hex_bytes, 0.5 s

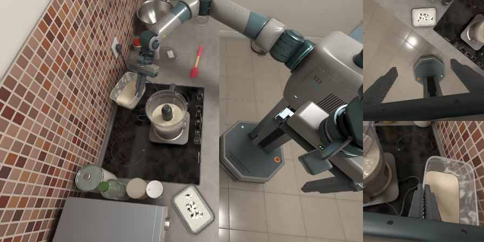R -204 784 513, -29 81 -51, -91 -7 41, 3. L 236 415 93, 0 100 0, -64 0 77, 128. Camera 946, 1 91 42, 100 -2 0

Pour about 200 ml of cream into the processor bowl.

B1676653C982773415FF88107FC805800800800000
